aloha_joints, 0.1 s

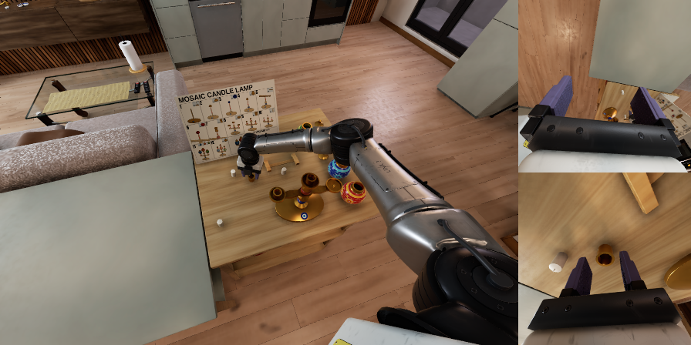R joints 66 43 -94 75 78 -66 -90, 571 -319 50, 0 1 -100, -82 -58 0, 46. L joints 116 64 -98 119 108 -98 124, 420 310 445, 0 0 -100, 93 -36 0, 94. Torso joints 401. Base. Camera 212 -46 756, 40 -36 -84, -66 -75 0
[2.032, 1.118, -1.705, 2.076, 1.883, -1.718, 2.168, 1.00, 1.160, 0.746, -1.636, 1.303, 1.363, -1.161, -1.577, 0.49, 0.401, 0.000, 0.000, 0.000]

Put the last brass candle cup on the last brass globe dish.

[2.032, 1.117, -1.705, 2.075, 1.883, -1.717, 2.169, 1.00, 1.127, 0.722, -1.636, 1.258, 1.351, -1.129, -1.590, 0.49, 0.401, 0.000, 0.000, 0.000]
